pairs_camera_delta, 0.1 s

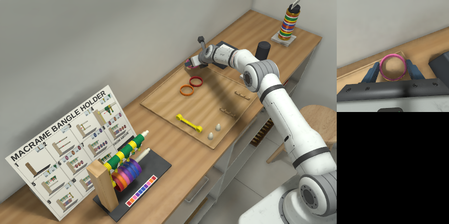R 128 -263 1498, -36 0 93, 86 -39 33, 67. Base. Camera 1015, 0 -65 -76

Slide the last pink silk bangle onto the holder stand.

position x=+0 y=-4 z=-5 grip=-9 | base forward=+0 left=+0 turn_left=+0.0
